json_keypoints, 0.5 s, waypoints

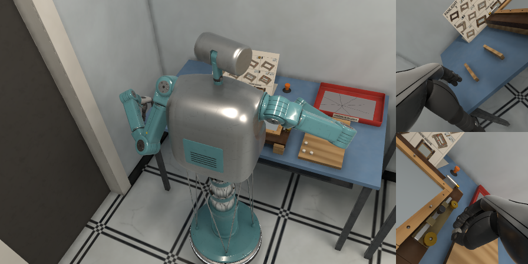R 415 -281 132, -1 0 -100, 100 -1 -1, 8, tips 16 35 124, 25 57 125, 6 59 125. L 151 490 195, 0 0 -100, -100 0 0, 96, tips 15 12 123, 21 -106 124, 4 -106 125. Base. Camera -910 -423 1401, 60 35 -72, 41 -91 -9
{"right": {"points": [415.6, -280.2, 252.0, 400.7, -280.4, 132.2, 428.7, -280.7, 131.9], "thumb": [15.7, 34.8, 124.2], "index": [24.5, 56.6, 125.3], "middle": [5.6, 59.0, 125.5]}, "left": {"points": [150.7, 489.9, 315.5, 92.7, 489.9, 195.5, 208.7, 490.0, 195.4], "thumb": [15.2, 12.0, 123.1], "index": [21.2, -105.7, 124.2], "middle": [4.1, -106.2, 125.3]}, "base": [0.0, 0.0, 0.000]}

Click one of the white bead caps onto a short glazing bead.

{"right": {"points": [446.8, -203.3, 243.0, 436.9, -203.1, 123.0, 456.9, -203.1, 123.0], "thumb": [16.2, 45.3, 120.7], "index": [23.1, 51.1, 123.5], "middle": [6.4, 54.4, 123.6]}, "left": {"points": [150.8, 490.1, 315.5, 92.8, 490.1, 195.5, 208.8, 490.1, 195.5]}}
